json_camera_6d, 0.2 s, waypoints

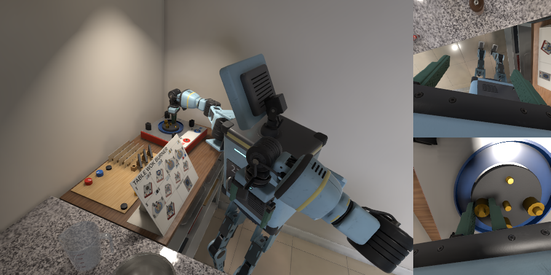R -238 -119 1695, -10 83 54, -26 50 -82, 24. L 121 214 689, -10 83 54, -65 -47 60, 110. Base. Camera 1825, 10 -84 -54
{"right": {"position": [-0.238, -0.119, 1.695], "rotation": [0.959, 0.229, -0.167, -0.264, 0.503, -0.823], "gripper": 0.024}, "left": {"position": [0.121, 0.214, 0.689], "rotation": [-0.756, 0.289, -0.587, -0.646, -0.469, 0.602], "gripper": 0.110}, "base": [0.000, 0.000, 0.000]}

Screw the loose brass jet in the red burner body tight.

{"right": {"position": [-0.238, -0.120, 1.696], "rotation": [0.952, 0.245, -0.184, -0.286, 0.500, -0.817], "gripper": 0.016}, "left": {"position": [0.122, 0.214, 0.689], "rotation": [-0.756, 0.289, -0.587, -0.646, -0.470, 0.602], "gripper": 0.110}, "base": [0.000, 0.000, 0.000]}
